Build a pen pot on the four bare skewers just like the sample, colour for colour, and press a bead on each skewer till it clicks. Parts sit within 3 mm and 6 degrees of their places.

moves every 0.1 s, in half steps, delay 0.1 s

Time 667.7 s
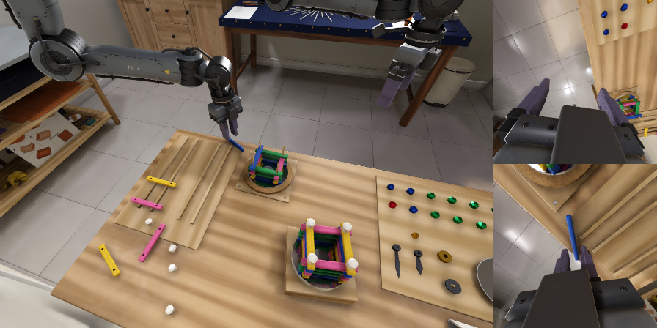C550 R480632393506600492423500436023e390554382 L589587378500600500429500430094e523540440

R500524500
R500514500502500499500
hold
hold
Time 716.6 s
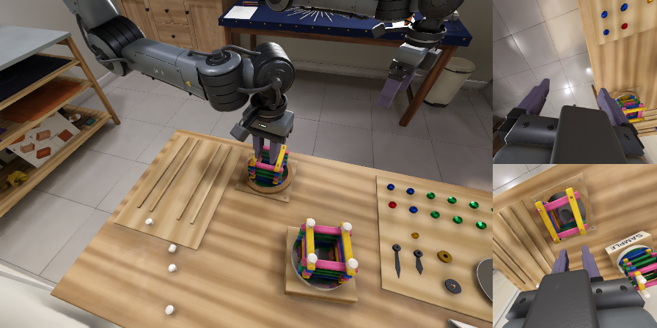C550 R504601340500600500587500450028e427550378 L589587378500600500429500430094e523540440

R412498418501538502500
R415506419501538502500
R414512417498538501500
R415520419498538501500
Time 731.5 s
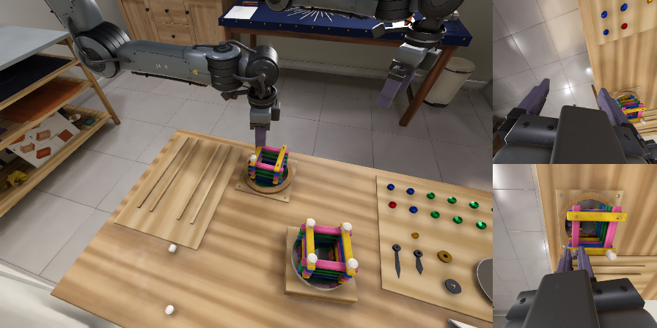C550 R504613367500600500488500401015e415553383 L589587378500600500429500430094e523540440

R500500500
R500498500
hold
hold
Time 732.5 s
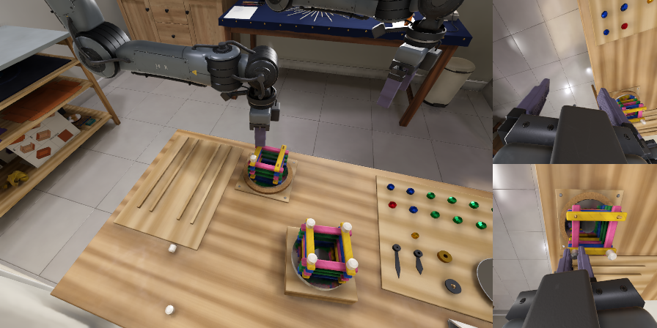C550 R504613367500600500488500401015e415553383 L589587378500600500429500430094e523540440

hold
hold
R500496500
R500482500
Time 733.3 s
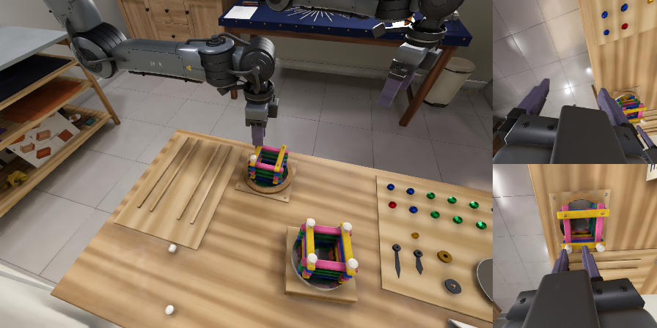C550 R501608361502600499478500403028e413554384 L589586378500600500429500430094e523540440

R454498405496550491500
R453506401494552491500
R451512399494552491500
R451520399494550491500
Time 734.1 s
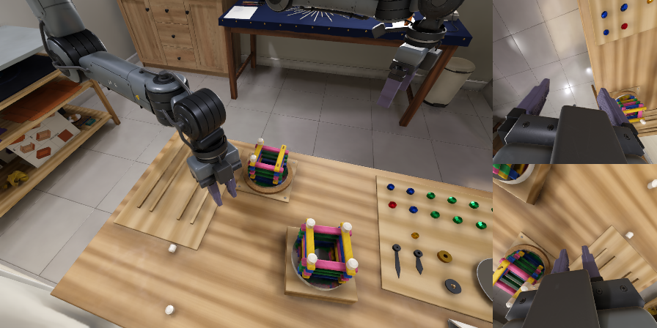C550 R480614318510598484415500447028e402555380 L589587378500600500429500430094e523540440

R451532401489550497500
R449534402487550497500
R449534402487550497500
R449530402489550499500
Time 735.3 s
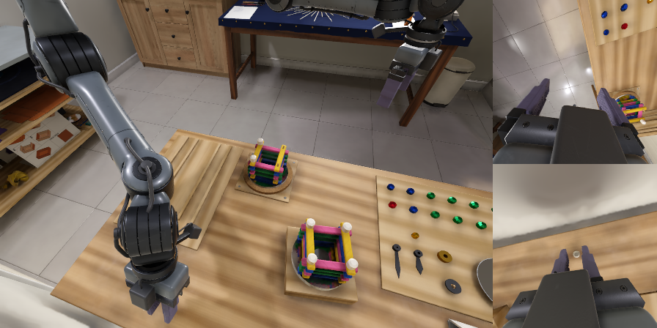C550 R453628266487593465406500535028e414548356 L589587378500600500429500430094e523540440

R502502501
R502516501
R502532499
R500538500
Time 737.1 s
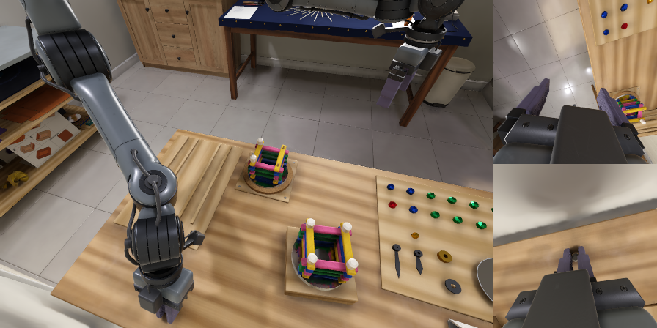C550 R453636267487593465406500535014e418546354 L589587378500600500429500430094e523540440

R545466554500468500500
R563460574500456500500
R572458586500450500500
R575460588501446502500e460512537
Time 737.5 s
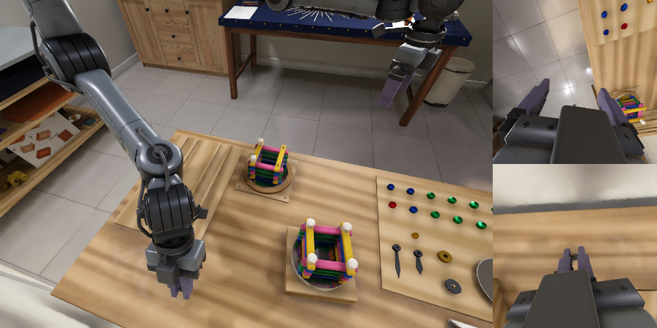C550 R462629278495593462401500512014e410551364 L589587378500600500429500430094e523540440

R575462590502446501500e466508528
R575464590502446499500
R576464592502446499500
R576466594500446500500
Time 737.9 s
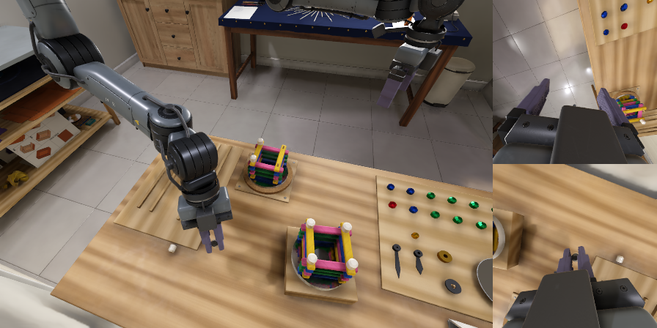C550 R479620298510593464404499472014e403553371 L589587378500600500429500430094e523540440

R576468592500446500500
R576468592502446499500
R577470596502444499500
R574474594500446500500
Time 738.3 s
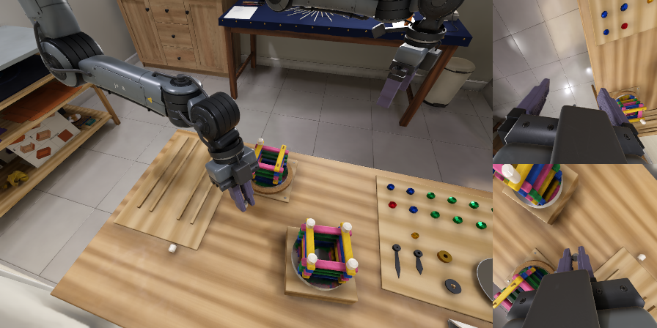C550 R496613319523593471424499435014e402554375 L589587378500600500429500430094e523540440

R572476593502446499500
R569482589502450499500
R553494569501462498500
R532506541500476500500
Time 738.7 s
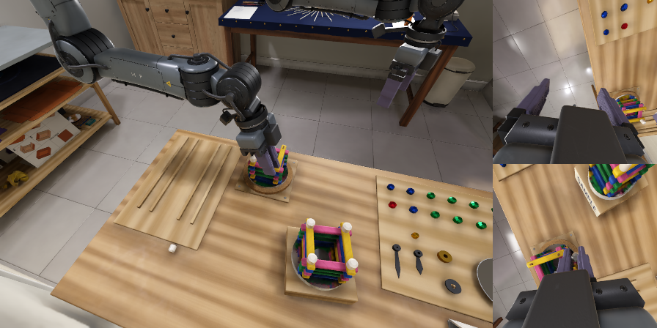C550 R512608339533593483456499410014e408554378 L589587378500600500429500430094e523540440

R513508517500488500500
R503502505
hold
hold
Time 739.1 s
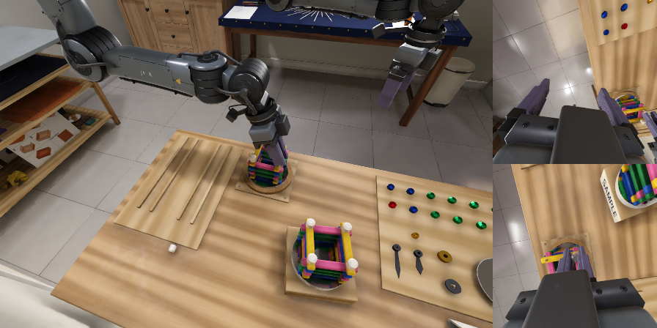C550 R516609345535593487467500406014e411554380 L589587378500600500429500430094e523540440

hold
R499504498
R499508498
R500510500
R500510500
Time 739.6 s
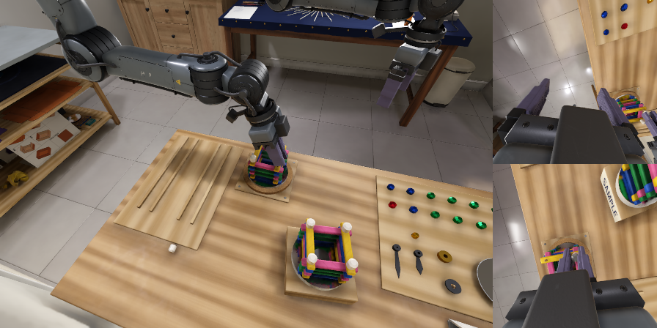C550 R516610345535593488467500406014e411554380 L589587378500600500429500430094e523540440

hold
R500502500
hold
hold
hold
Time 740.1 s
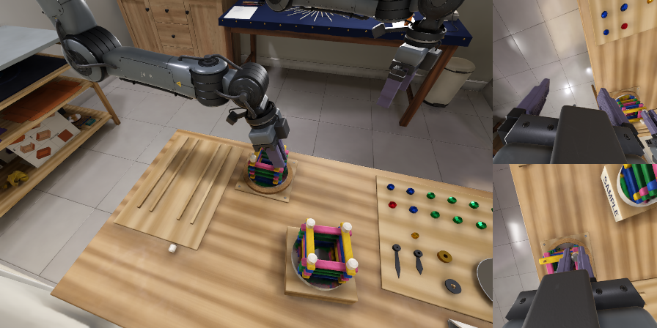C550 R516611345535593487467500406014e411554379 L589587378500600500429500430094e523540440

R500504500
R500510500
R500512500
R500510500
R498516501
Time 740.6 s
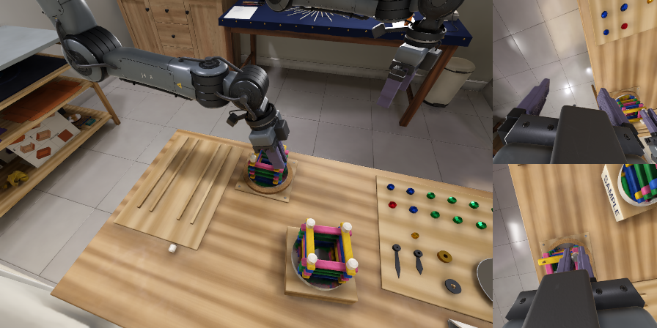C550 R516612345535593487467500406014e411554379 L589587378500600500429500430094e523540440

R498520501
R501500502500500500500
hold
hold
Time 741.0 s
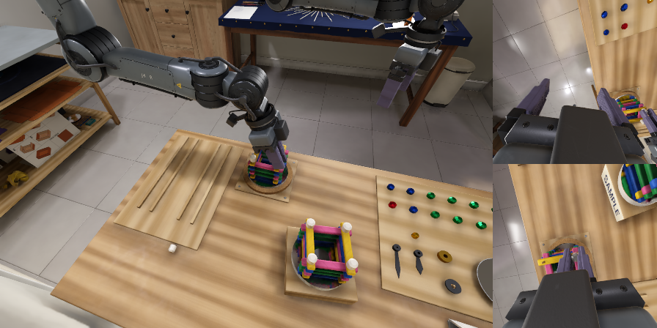C550 R516612345535593487467500406014e411554379 L589587378500600500429500430094e523540440

R499498498
hold
hold
R500498500500500500510
R498498501502500501509
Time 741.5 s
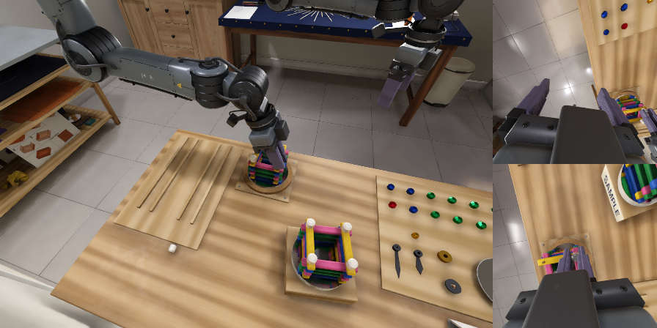C550 R516612345535593487467500406014e411554379 L589587378500600500429500430094e523540440

hold
R500498500500500500500
hold
hold
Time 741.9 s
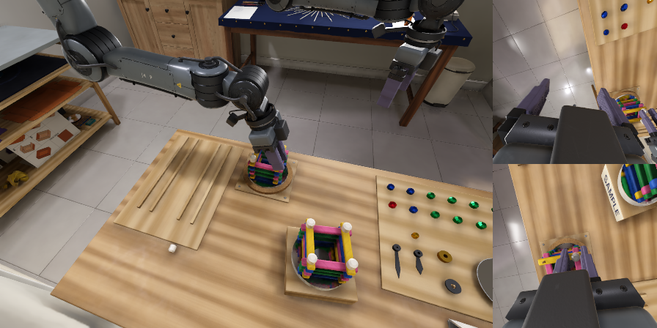C550 R516612345535593487467500406023e411554380 L589586378500600500429500430094e523540440

R500502500500500500504
R500492500
R496476499501502502500
R475474484504514507500
R447488462508532514500
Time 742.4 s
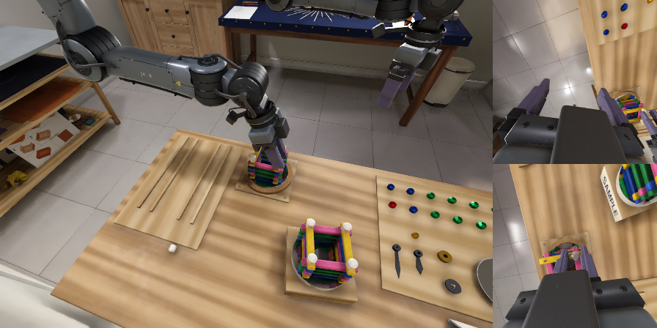C550 R516610345534593487466500406026e411554380 L589587378500600500429500430094e523540440

R424504448509544520500
R413516444512550522500
R411526443516552521500
R413532444518552520500
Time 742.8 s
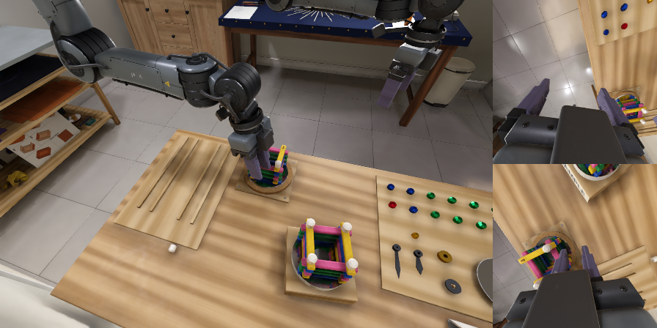C550 R500610335518598487439500421027e408554378 L589587378500600500429500430094e523540440

R415534446519552518500
R415536446521552515500
R413536446522552513500
R416534448523552510500
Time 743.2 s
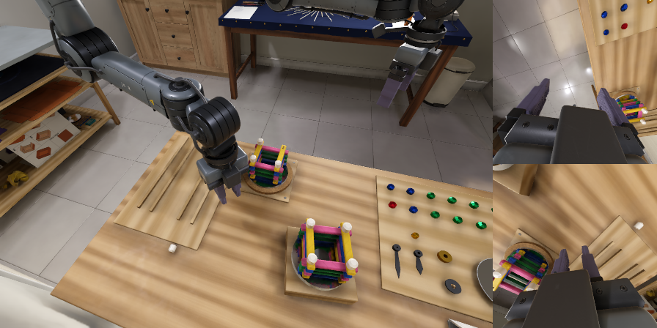C550 R481617322501600498413500451027e409554379 L589587378500600500429500430094e523540440

R418534449525552510500
R420534449524550506500
R422528448524550504500
R423524450525550502500
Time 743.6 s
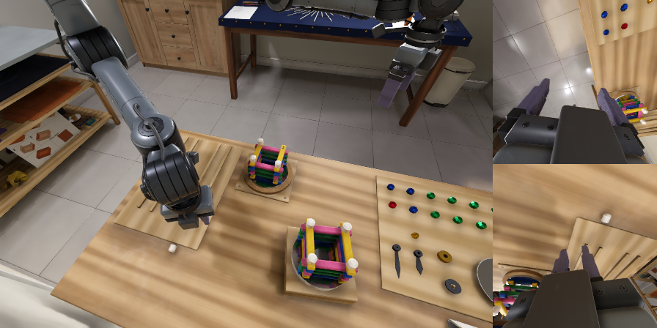C550 R463625311498598518401500489027e416552375 L589587378500600500429500430094e523540440

R437516459520542499500
R457508472512528499500
R477504485506516500500
R492502494
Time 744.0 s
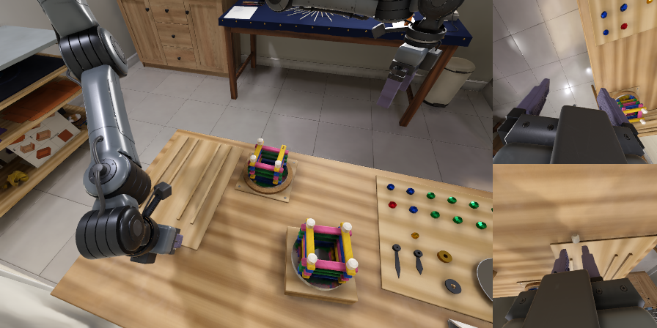C550 R449629302507594533402500521027e419550366 L589587378500600500429500430094e523540440

hold
R500500500500500500500
hold
hold
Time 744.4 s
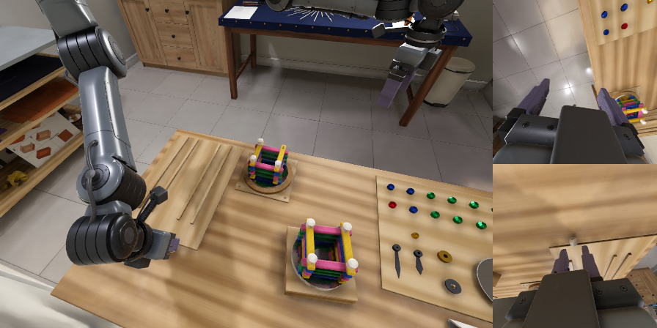C550 R448629301508594534403499524027e419550365 L589587378500600500429500430094e523540440

R502510499
R500524500
R500532500
R500534500
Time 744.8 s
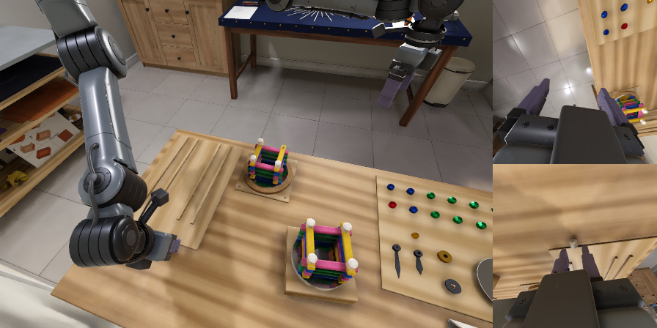C550 R448632301508594534403499524027e420549364 L589587378500600500429500430094e523540440

R499524498
R499510498
hold
R500500500500502500472
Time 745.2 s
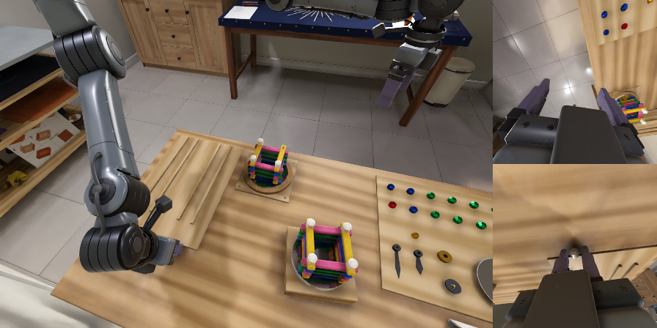C550 R448637301508594534403499524027e421548361 L589587378500600500429500430094e523540440

hold
hold
hold
hold
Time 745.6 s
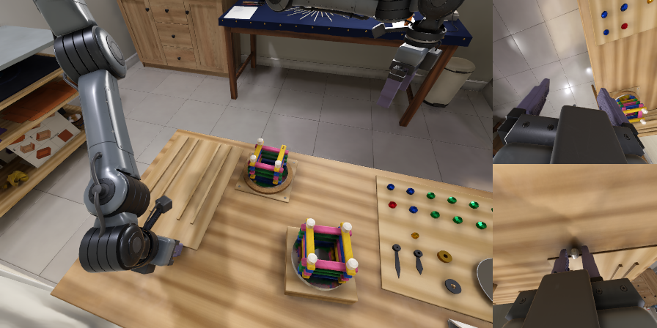C550 R448637301508594534403499524027e421548361 L589587378500600500429500430094e523540440

hold
hold
hold
R500486500496498501500
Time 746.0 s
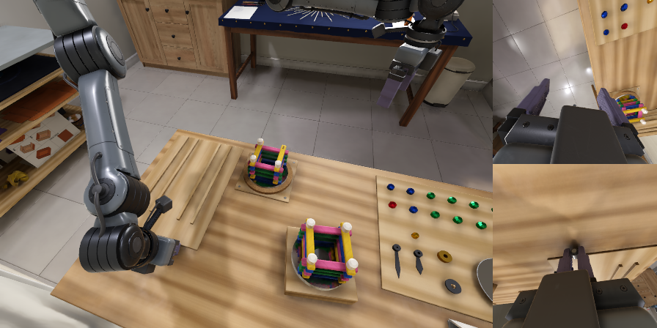C550 R448637301508594534403499524014e421548361 L589587378500600500429500430094e523540440

R499474502488494503500
R500482508470486506500
R502494514451476509500
R507498517438470508500
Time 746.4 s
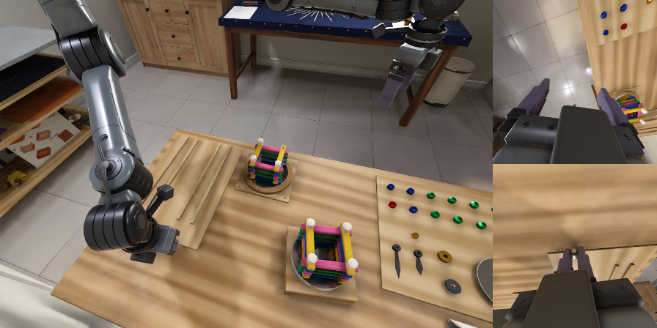C550 R448633301502598518401499517014e417551369 L589586378500600500429500430094e523540440

R508498516435468503500
R510498516434468499500
R515498517433468495500
R515500519433468491500
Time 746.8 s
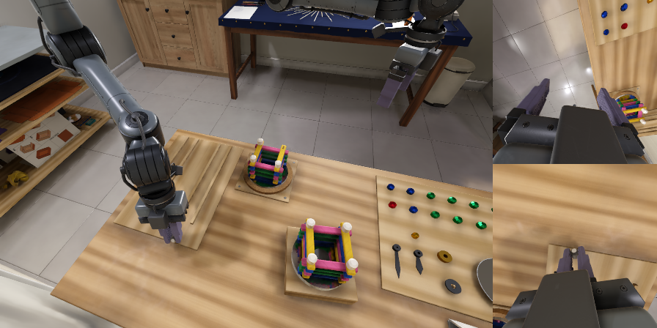C550 R450632305502595469400499493014e397555387 L589587378500600500429500430094e523540440

R515500519437470488500
R512498515449476489500
R507500511467484492500
R503508503482492496500
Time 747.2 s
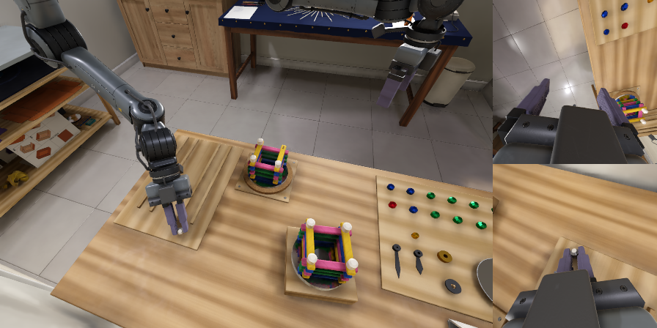C550 R453632309518574435404500473014e382553394 L588587379500600500429500430094e523540440

R502514499496496499513
R501510498
R499502498500500500500
R498500501
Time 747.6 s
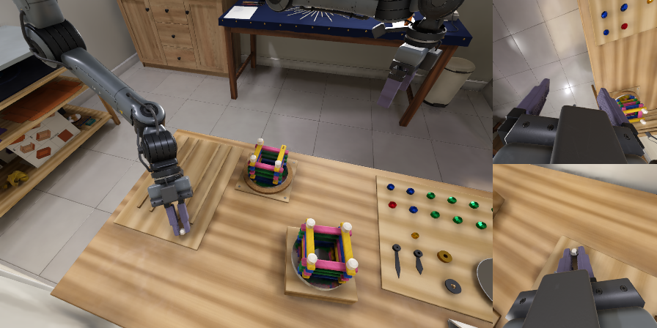C550 R453634309521571433405500470017e381552395 L589587378500600500429500430094e523540440

hold
hold
R499498498
R499486498
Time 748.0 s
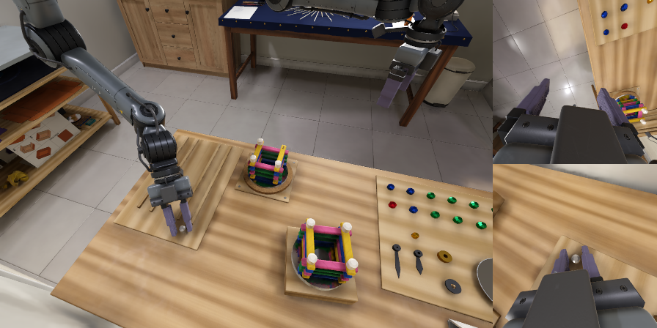C550 R453634309521571433405500470027e381552395 L589587378500600500429500430094e523540440

R500472500
R500468500504500501500
R500470500511500503500
R499484498527500507500
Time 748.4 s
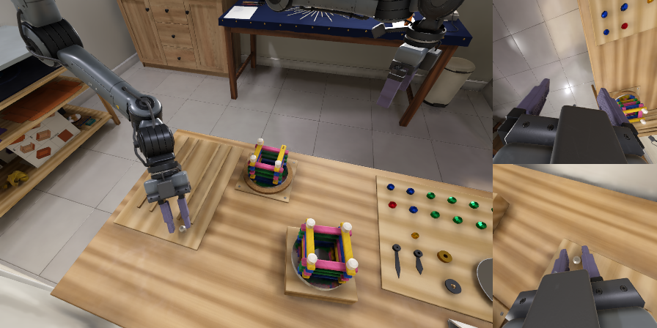C550 R453628309520573435404500470027e379552395 L589587378500600500429500430094e523540440

R501500498543500514500
R503506497552500517500
R502504499556502518500
R498502501556502518500
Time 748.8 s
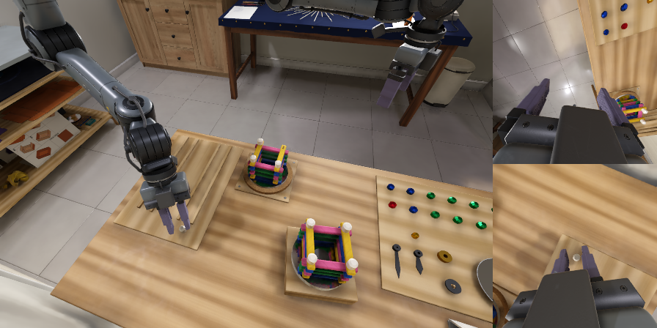C550 R453628309511592462404500470027e383553391 L589587378500600500429500430094e523540440

R501500502554500517500
R503500503542500512500
R503500503529500507500
R499500504516500504500
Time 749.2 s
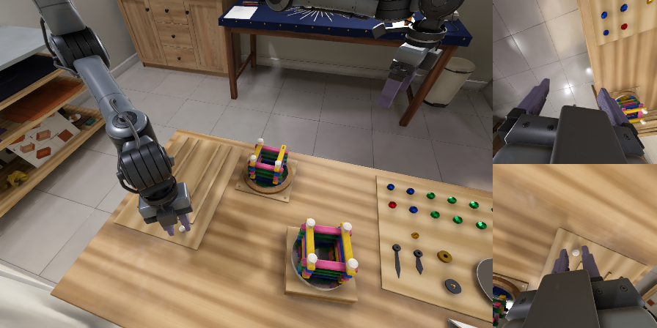C550 R453628309501600496404500471027e400555385 L589586378500600500429500430094e523540440

hold
hold
hold
R500506500489500497500
R499512502480500493500
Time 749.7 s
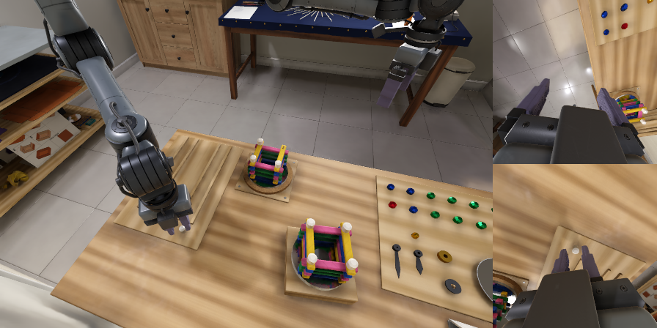C550 R453628310500600500404500471027e403555383 L589587378500600500429500430094e523540440

R498518507475500492500
R499522504475500492500
R501528502484500496500
R500530500
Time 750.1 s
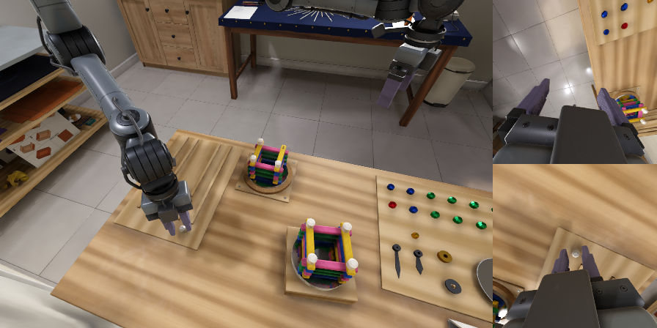C550 R453632310505598483404500471027e395555388 L589587378500600500429500430094e523540440

R502520499
R500506500
hold
R500500500500500500472
